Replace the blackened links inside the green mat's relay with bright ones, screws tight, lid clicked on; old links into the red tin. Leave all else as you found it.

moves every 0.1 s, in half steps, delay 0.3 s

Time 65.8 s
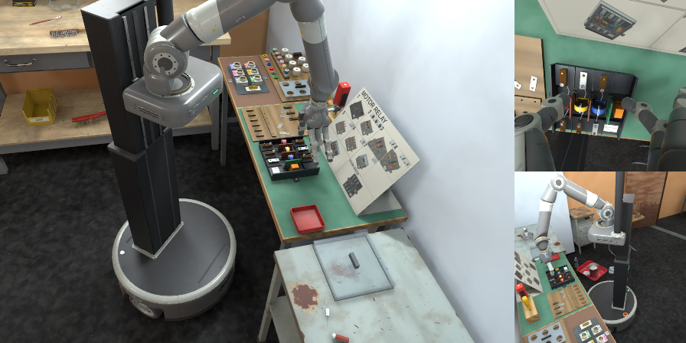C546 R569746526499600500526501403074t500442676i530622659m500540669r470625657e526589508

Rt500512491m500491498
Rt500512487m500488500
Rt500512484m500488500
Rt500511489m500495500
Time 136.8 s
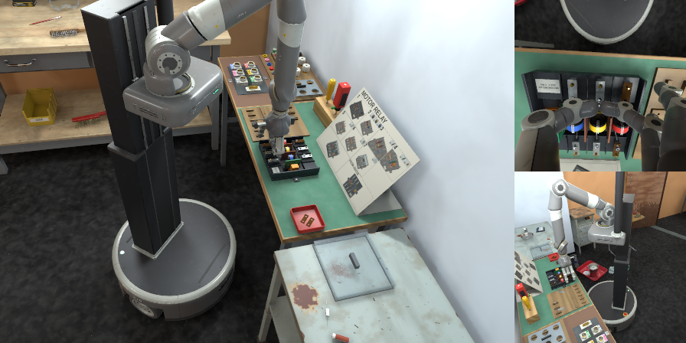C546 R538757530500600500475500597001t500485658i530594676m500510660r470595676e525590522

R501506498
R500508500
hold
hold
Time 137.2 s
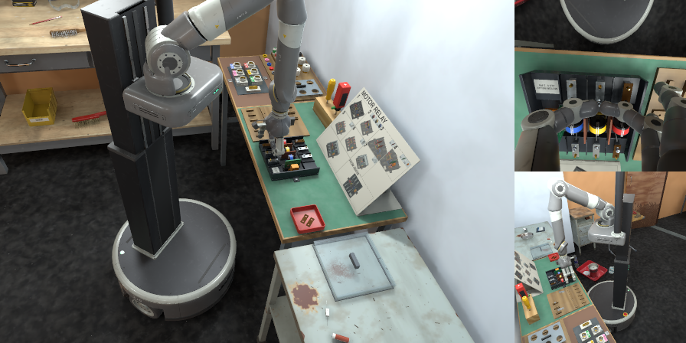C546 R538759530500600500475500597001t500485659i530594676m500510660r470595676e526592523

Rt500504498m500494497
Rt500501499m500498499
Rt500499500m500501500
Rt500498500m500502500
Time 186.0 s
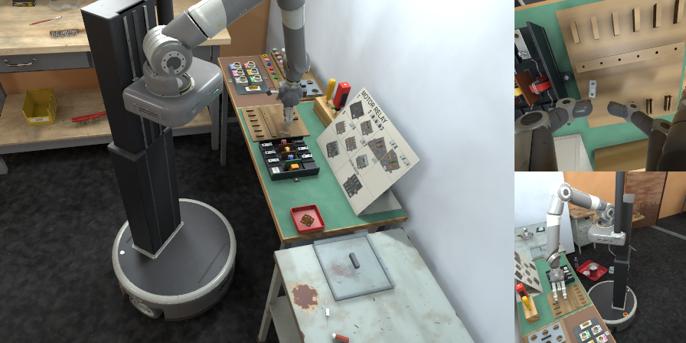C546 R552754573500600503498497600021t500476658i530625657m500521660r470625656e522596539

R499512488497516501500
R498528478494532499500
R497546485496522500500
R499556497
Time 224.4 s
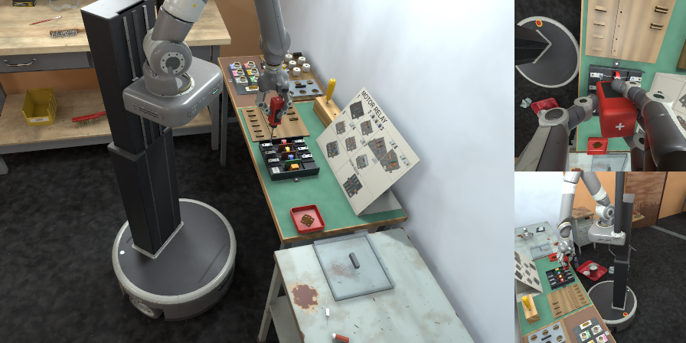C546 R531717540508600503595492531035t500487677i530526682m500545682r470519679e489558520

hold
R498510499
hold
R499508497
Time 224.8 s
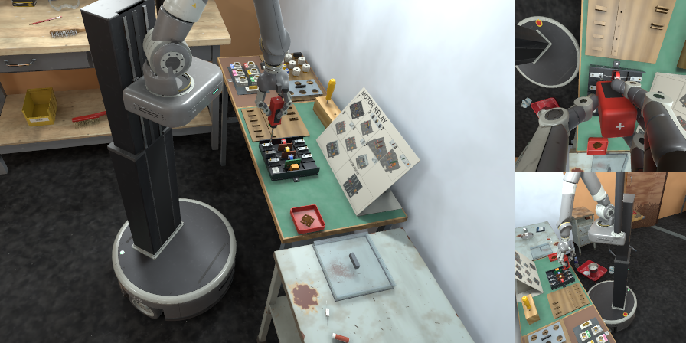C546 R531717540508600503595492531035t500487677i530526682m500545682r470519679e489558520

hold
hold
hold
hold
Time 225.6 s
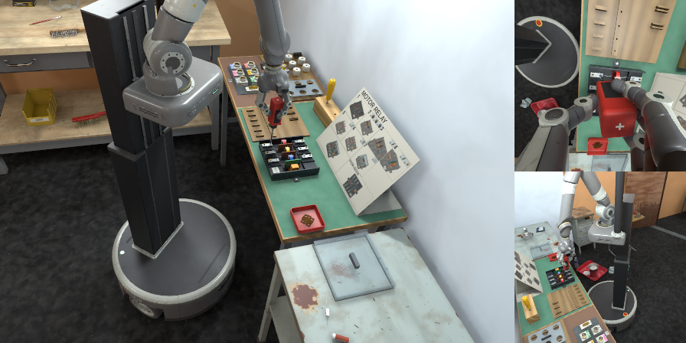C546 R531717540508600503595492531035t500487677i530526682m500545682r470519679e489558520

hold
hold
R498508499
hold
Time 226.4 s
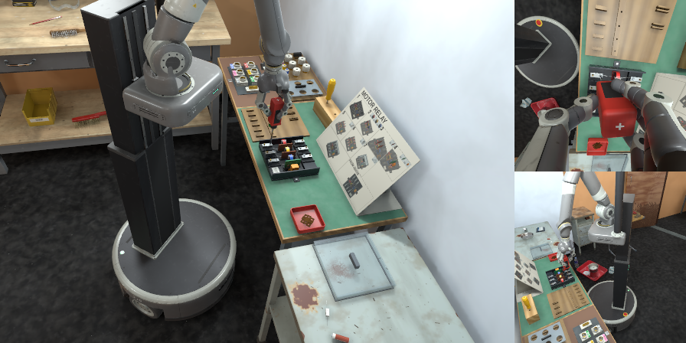C546 R531717540508600503595492531035t500487677i530526682m500546682r470519679e490558520

hold
hold
hold
hold
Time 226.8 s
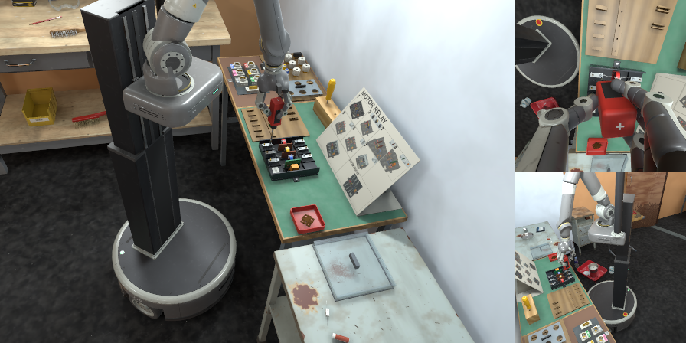C546 R531717540508600503594492532035t500487677i530525682m500546682r470519679e490558520

hold
hold
hold
hold
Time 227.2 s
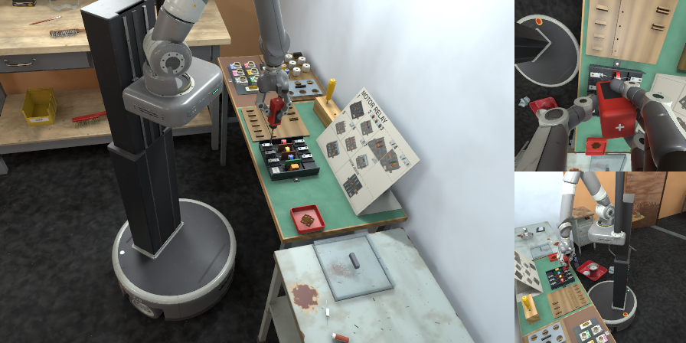C546 R531717540508600503594491533035t500487677i530524681m500546682r470520679e490558520

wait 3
R499498497499494502500
R502486492499488502500
R507472470500498500500
R511464449502508496500r500494498
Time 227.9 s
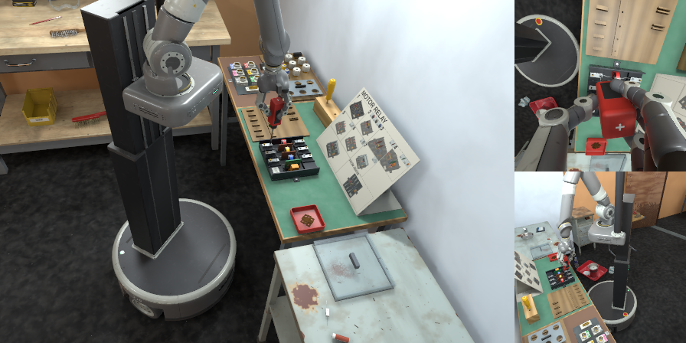C546 R531717540508600502593492536035t500487677i530525682m500546682r470519679e489558520

R508482450502512496500r500490497
R508502463501510498500r500486496
R506508480r500484495
Rr500484495
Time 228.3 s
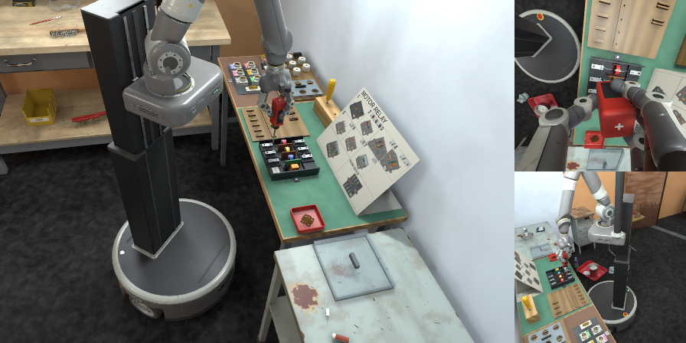C546 R533713530509600503594490532035t500486678i530525682m500545682r470517679e485555513

Rm500470494r500487495
hold
hold
hold
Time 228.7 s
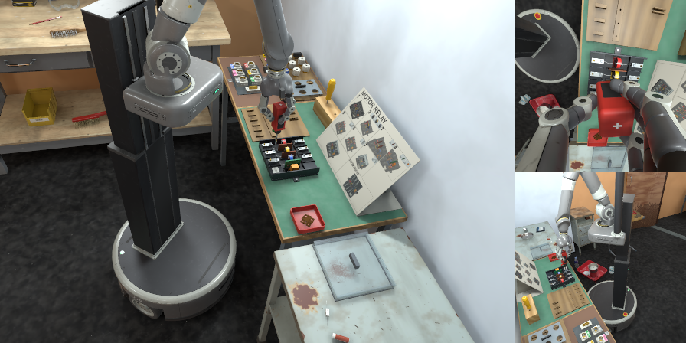C546 R533713528509600503594490531035t500485678i530524682m500544682r470509677e487556512

R500498500
hold
hold
R502498501501500503500
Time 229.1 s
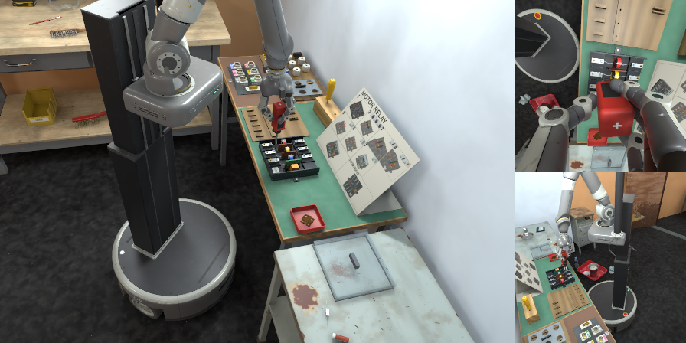C546 R534714529509600503594490531035t500485678i530524682m500544682r470509677e487556512

R504496502501500507500
hold
hold
hold
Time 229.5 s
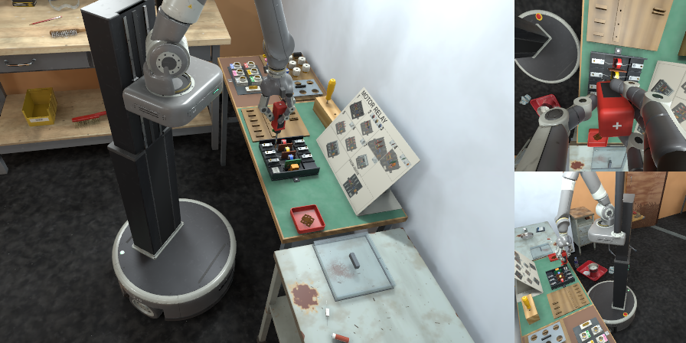C546 R534713529506600503595493531035t500485678i530524682m500544682r470509677e488556511

hold
hold
R500504500
R500512500
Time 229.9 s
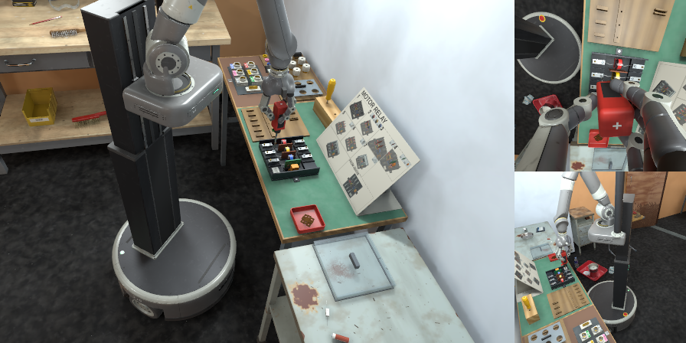C546 R534713529506600503595493531035t500485678i530524682m500544682r470509677e488556511

R500518500
R500518500
R500514500
R499512497
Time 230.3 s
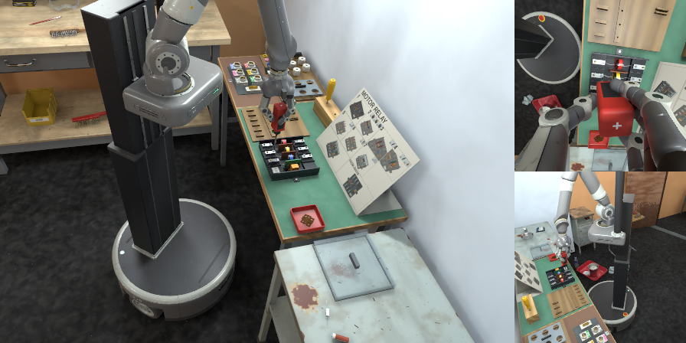C546 R534716529506600503595493531035t500486678i530524682m500544682r470508676e491558512

R499510497
R498508499
hold
hold
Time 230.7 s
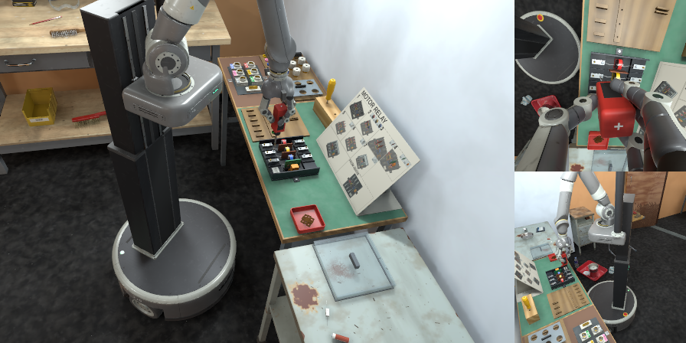C546 R534716529506600503595493531035t500486678i530524682m500545682r470508676e491558512

hold
hold
R498506499
hold
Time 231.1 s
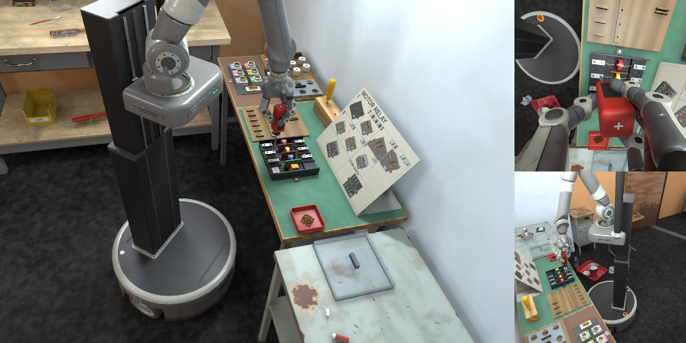C546 R534716529506600503595493531035t500486678i530524682m500545682r470508676e491558512

hold
hold
R501508498
hold
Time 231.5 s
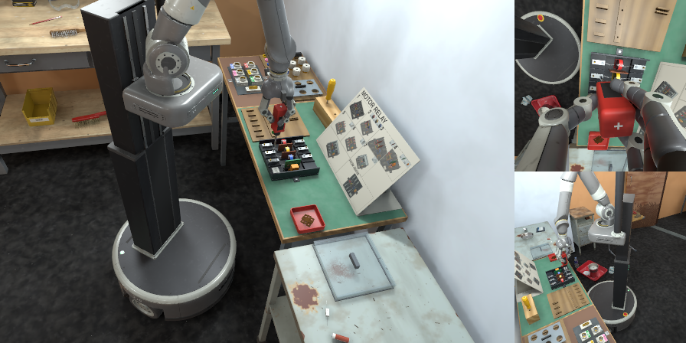C546 R534716529506600503595493531035t500486678i530524682m500545682r470508676e491558512

R498506499
hold
R498508499
hold
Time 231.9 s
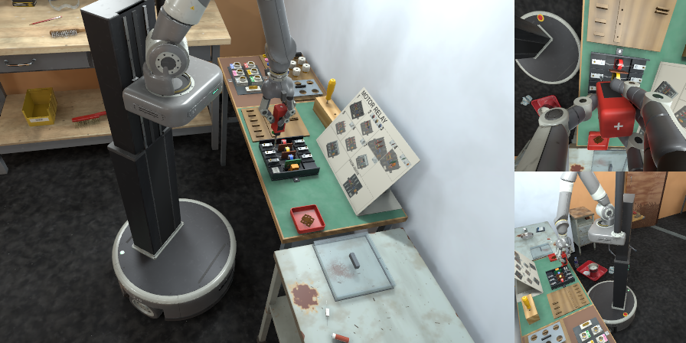C546 R534717529506600503595493531035t500486678i530524682m500545682r470508676e491558512

hold
hold
hold
hold
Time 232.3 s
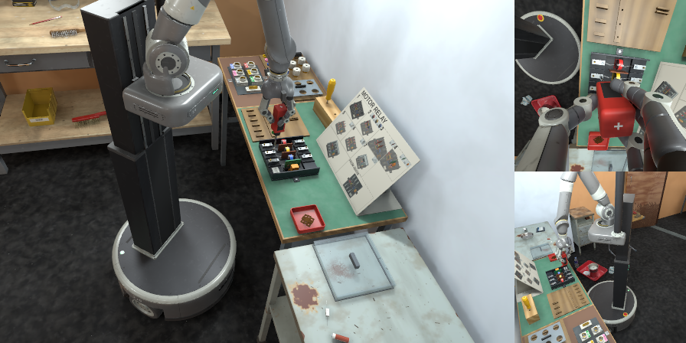C546 R534717529506600503595493531035t500486678i530524682m500545682r470508676e491558512

R500508500
hold
hold
hold
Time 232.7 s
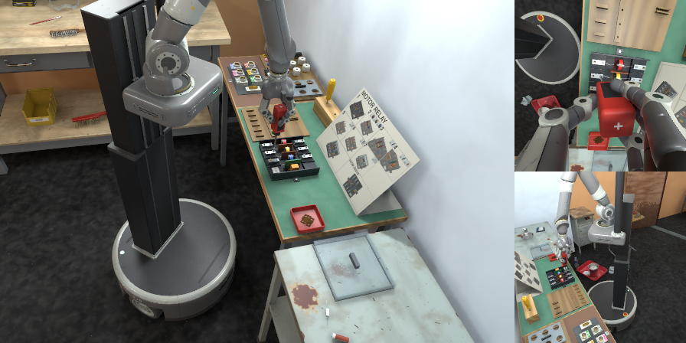C546 R534717529506600503595493531035t500486678i530524682m500545682r470508676e491558512

hold
R499508497
hold
hold
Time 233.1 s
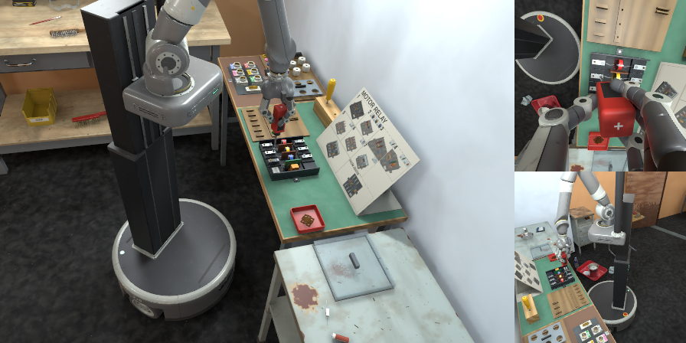C546 R534717529506600503595493531035t500486678i530524682m500545682r470508676e492558512

R500508500
hold
hold
hold
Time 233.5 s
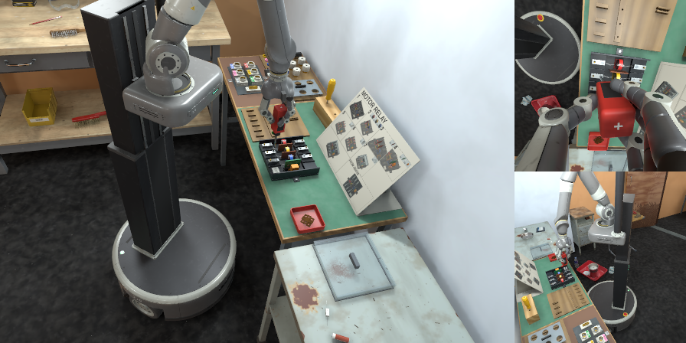C546 R534717529506600503595493531035t500486678i530524682m500545682r470508676e492558512

hold
R498508499
hold
hold
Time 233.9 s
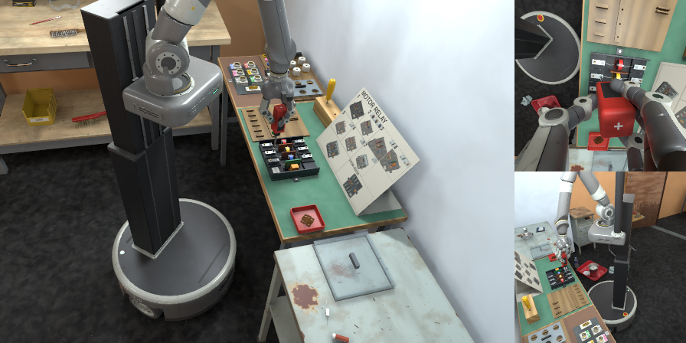C546 R534717529506600503595493531035t500486678i530524682m500545682r470508676e492558512

hold
R500508500
hold
hold
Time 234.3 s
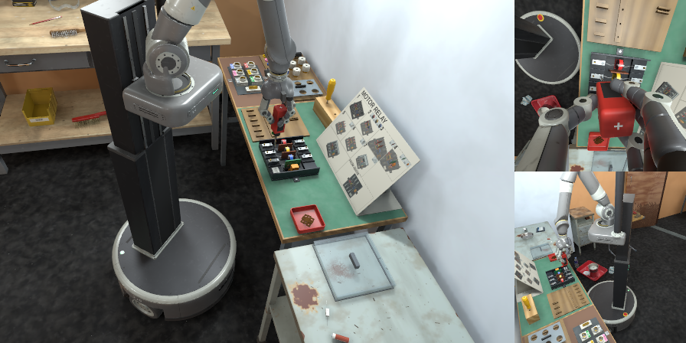C546 R534717529506600503595493532035t500486678i530524682m500545682r470508676e492558512

hold
hold
R498506499r500509502
Rr500515504
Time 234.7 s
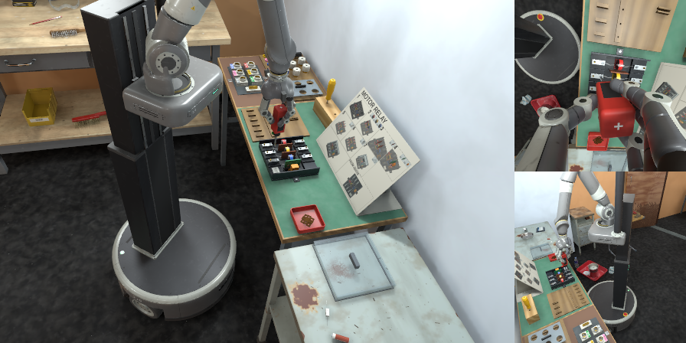C546 R534717529506600503594493532035t500486678i530524681m500545682r470508676e492558512

Rr500519504
R500508500r500521505
Rm500468494r500518504
R500508500501504503500r500507502
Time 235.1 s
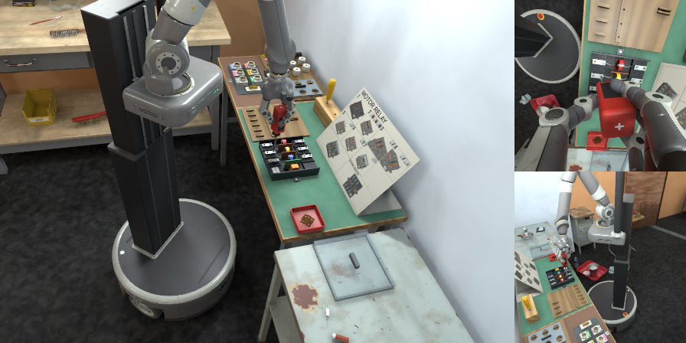C546 R534717529507600503594493533035t500487677i530524681m500546682r470519679e492558512

hold
hold
R498500499500494500500
R502488496500486500500
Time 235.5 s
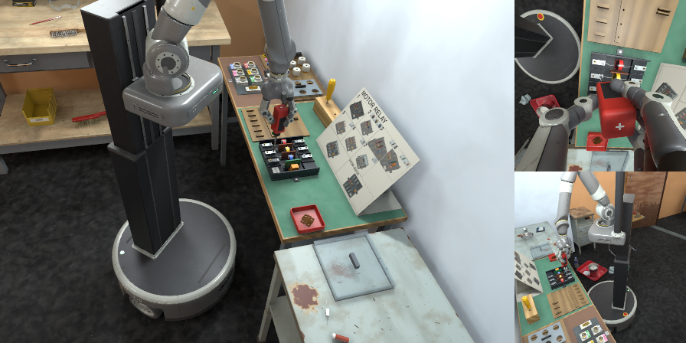C546 R534717529506600504594493533035t500487677i530524681m500546682r470530682e492558512

R513460497
R531438496i500496499
R567456492501506498500
R606486487501510498500
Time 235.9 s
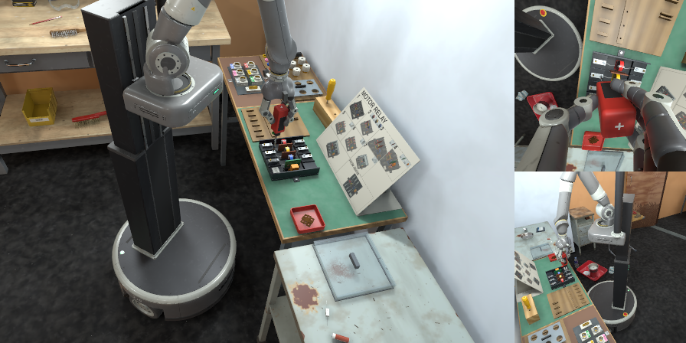C546 R536712528506600504592493539035t500487678i530525682m500545682r470530682e489557509

R620504486503510499500
R606508487501508498500
R561516491500506496500
R523526499
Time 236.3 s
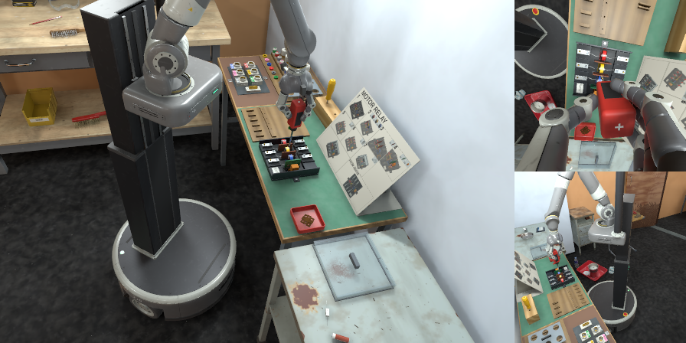C546 R559709526507600505594492533035t500487678i530525682m500545682r470530682e495560507

R506518501
R503504499501500498500
hold
hold
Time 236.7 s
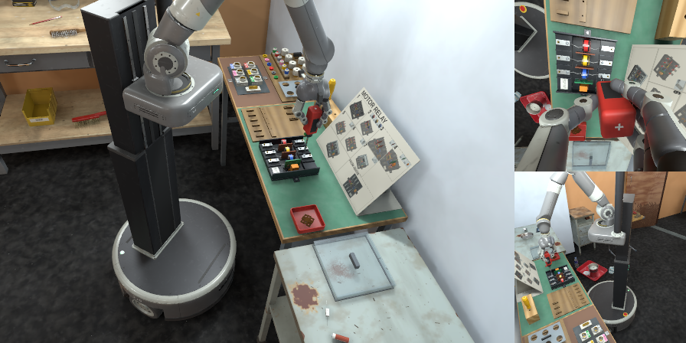C546 R565714525508600504595491531035t500487678i530525682m500545682r470530682e503565507

hold
hold
R497502501498500499500
R497512501496500498500
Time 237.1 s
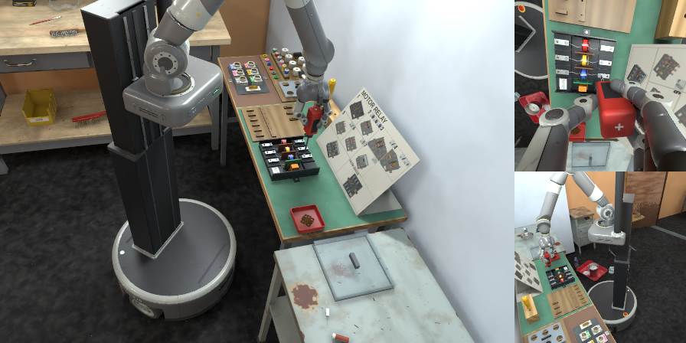C546 R565714525508600505595491531035t500487678i530525682m500545682r470530682e503565507

R500520500496500498500
R502520501
R502514501
hold
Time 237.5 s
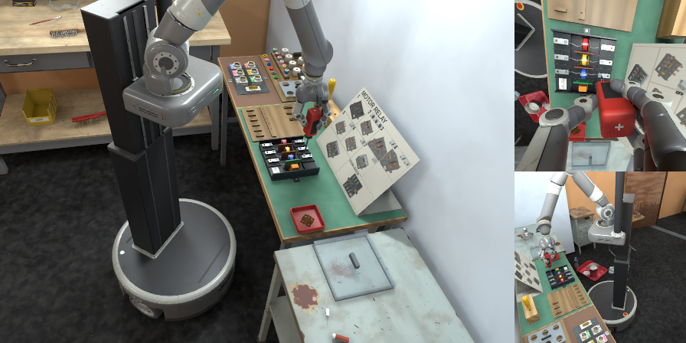C546 R565716525509600503594491532035t500487678i530525682m500545682r470530682e504566509

hold
R498510499499500502500
hold
hold
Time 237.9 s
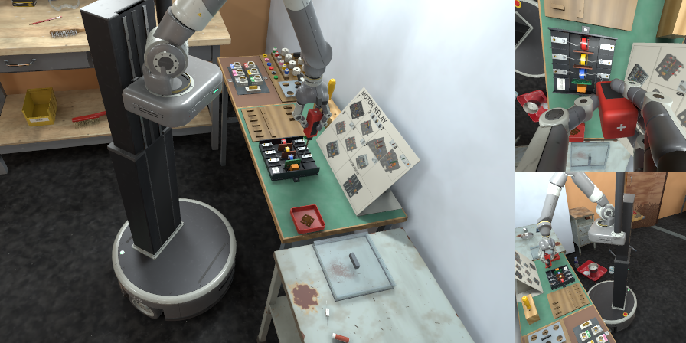C546 R565717525510599503594490532035t500488677i530525682m500546682r470530682e505566509

R498508499
hold
hold
R498508499
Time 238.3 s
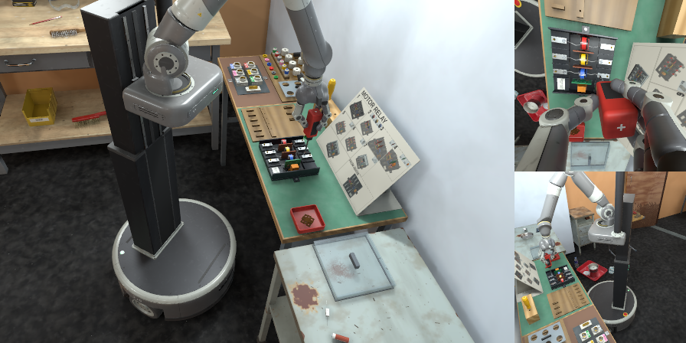C546 R565717525510600502594490532035t500487677i530525682m500546682r470530682e505566509

hold
R498508499
hold
R498510499
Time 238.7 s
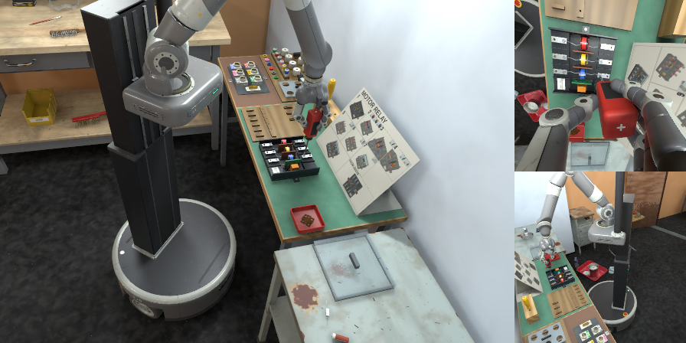C546 R565717525509600502594490532035t500487677i530525682m500546682r470530682e505566509

hold
R498508499
hold
hold
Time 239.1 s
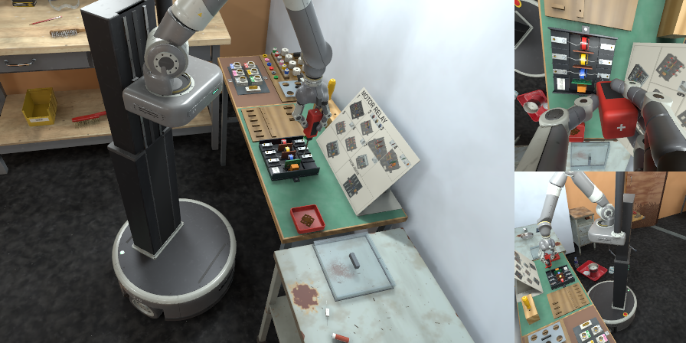C546 R565717525510600502594490532035t500487677i530525682m500546682r470530682e505566509

R498508499
hold
R498510499
hold
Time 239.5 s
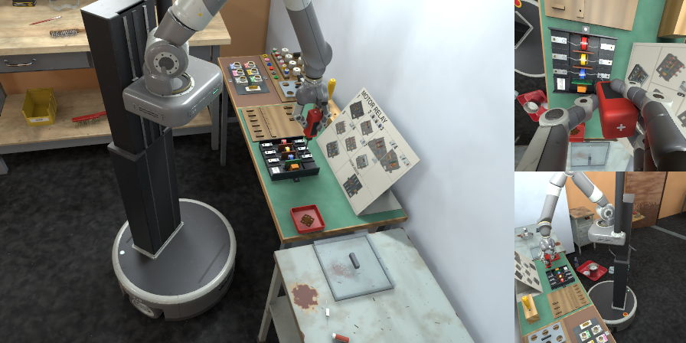C546 R565717525509600502594490532035t500487677i530525682m500546682r470530682e505566509

R498508499
hold
hold
R498510499
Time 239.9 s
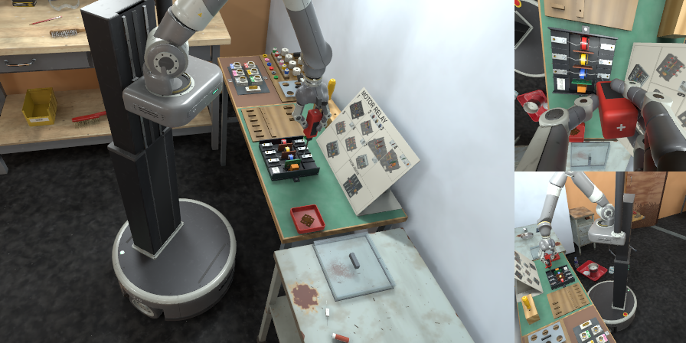C546 R565717525509600502594490532035t500487677i530525682m500546682r470530682e505566509

hold
R498508499
hold
hold
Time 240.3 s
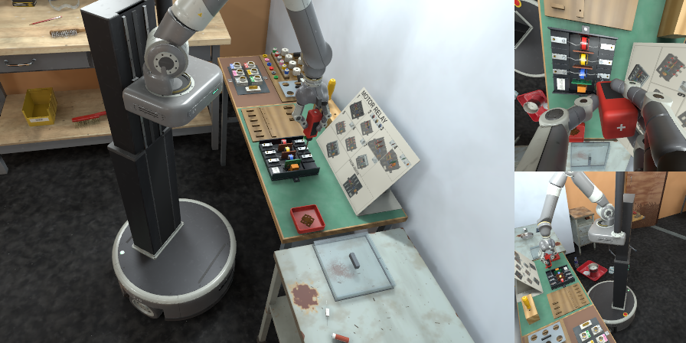C546 R565717525510600502594490532035t500487677i530525682m500546682r470530682e505567509

R498508499
hold
R498510499
hold
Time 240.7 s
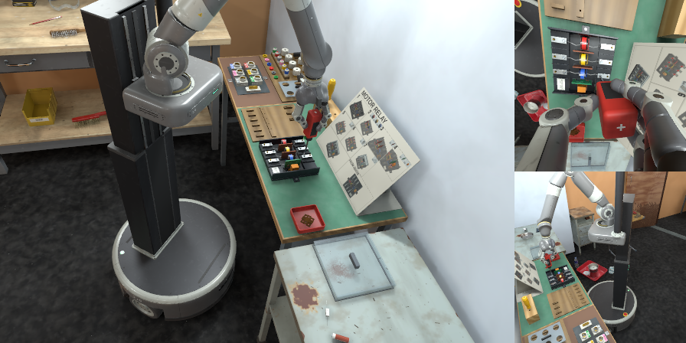C546 R565717525509600502594490532035t500487677i530525682m500546682r470530682e505567509

R498508499
hold
hold
hold
